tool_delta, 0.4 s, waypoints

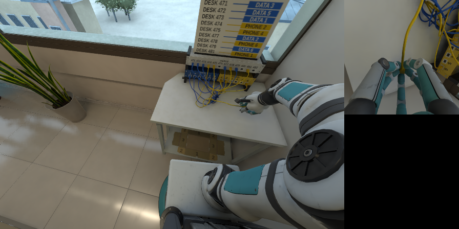R 417 504 415, 8 90 43, 83 -30 47, 17, tips 0 -14 145, 15 -4 145, 8 12 147, -13 17 145, -11 -4 147. Base. Camera 616, 0 81 59, 100 0 0

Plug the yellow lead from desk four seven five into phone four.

R512550513481502427485t500514492i480506487m486480484r512485489l522507484 B500500500
